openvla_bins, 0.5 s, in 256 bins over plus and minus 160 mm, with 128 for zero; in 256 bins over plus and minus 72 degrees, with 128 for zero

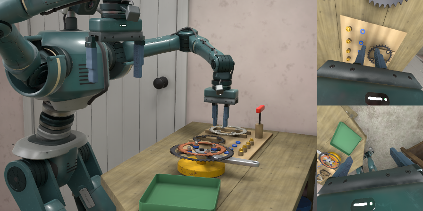R -93 -68 1003, -2 98 21, -75 13 -65, 110. L 216 61 1612, -1 98 20, -90 -9 42, 26. Base. Camera 1339, 1 -98 -20

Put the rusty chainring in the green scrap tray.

128 128 128 128 128 128 255 61 142 56 128 128 128 61 128 128 128
